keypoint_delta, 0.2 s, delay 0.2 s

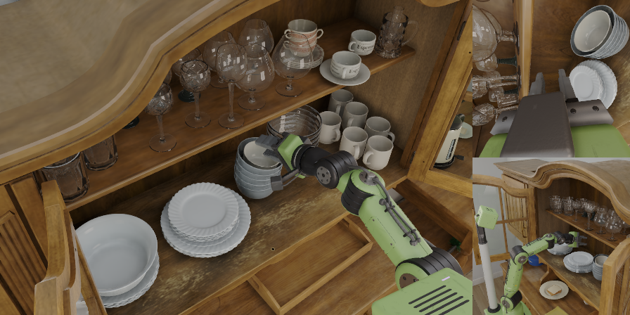R 79 734 803, -57 39 72, 51 86 -5, 30. Camera 1032, 1 69 72, 100 -1 0

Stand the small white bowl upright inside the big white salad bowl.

R489535533503554477538508513
